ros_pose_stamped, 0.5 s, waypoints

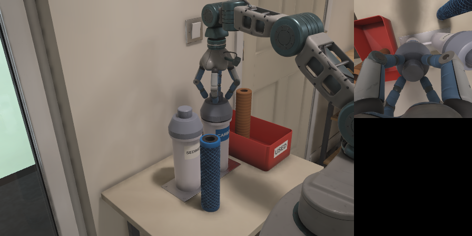R 511 -330 297, 0 0 -100, 92 38 0, 56, tips 0 -38 157, 38 0 158, 0 38 157, -37 0 158. Camera 6 592 716, 53 -73 -43, -82 -57 -5
pose: {position: {x: 0.5113, y: -0.3297, z: 0.2965}, orientation: {x: -0.556, y: -0.831, z: -0.001, w: 0.002}}
gripper: {position: 0.0561}
thumb: {thumb_x: 0.0000, thumb_y: -0.0376, thumb_z: 0.1572}
index: {index_x: 0.0377, index_y: 0.0000, index_z: 0.1577}
middle: {middle_x: 0.0000, middle_y: 0.0375, middle_z: 0.1572}
ring: {ring_x: -0.0373, ring_y: 0.0000, ring_z: 0.1575}

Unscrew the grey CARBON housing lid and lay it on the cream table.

pose: {position: {x: 0.5119, y: -0.3301, z: 0.2964}, orientation: {x: -0.895, y: -0.445, z: 0.000, w: 0.001}}
gripper: {position: 0.0559}
thumb: {thumb_x: 0.0000, thumb_y: -0.0374, thumb_z: 0.1572}
middle: {middle_x: 0.0000, middle_y: 0.0376, middle_z: 0.1571}
ring: {ring_x: -0.0372, ring_y: 0.0000, ring_z: 0.1576}
